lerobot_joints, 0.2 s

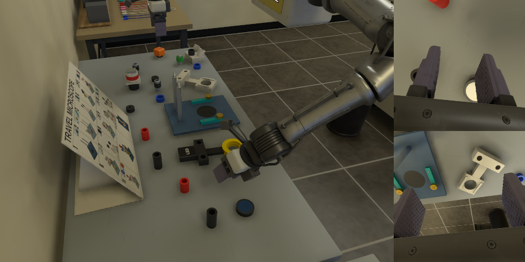R joints 80 29 -80 106 83 -97 76, 489 -84 296, 0 0 -100, 0 -100 0, 94. L joints 72 85 -110 93 122 -27 -94, 429 525 111, 42 -36 -83, -89 -32 -32, 44. Torso joints 389. Base. Camera 645 1016 694, -21 -74 -64, -96 27 -1
{"right_j1.pos": 79.9, "right_j2.pos": 29.0, "right_j3.pos": -80.1, "right_j4.pos": 105.8, "right_j5.pos": 82.8, "right_j6.pos": -97.1, "right_j7.pos": 75.6, "right_grip.pos": 100, "left_j1.pos": 71.6, "left_j2.pos": 84.5, "left_j3.pos": -109.7, "left_j4.pos": 93.4, "left_j5.pos": 121.9, "left_j6.pos": -26.7, "left_j7.pos": -93.7, "left_grip.pos": 47, "t1.pos": 389.4, "forward.pos": 0.0, "left.pos": 0.0, "turn_left.pos": 0.0}

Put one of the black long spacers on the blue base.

{"right_j1.pos": 79.9, "right_j2.pos": 29.0, "right_j3.pos": -80.1, "right_j4.pos": 105.8, "right_j5.pos": 82.8, "right_j6.pos": -97.2, "right_j7.pos": 75.6, "right_grip.pos": 100, "left_j1.pos": 68.4, "left_j2.pos": 80.9, "left_j3.pos": -110.9, "left_j4.pos": 79.8, "left_j5.pos": 148.5, "left_j6.pos": -30.2, "left_j7.pos": -104.8, "left_grip.pos": 47, "t1.pos": 389.3, "forward.pos": 0.0, "left.pos": 0.0, "turn_left.pos": 0.0}
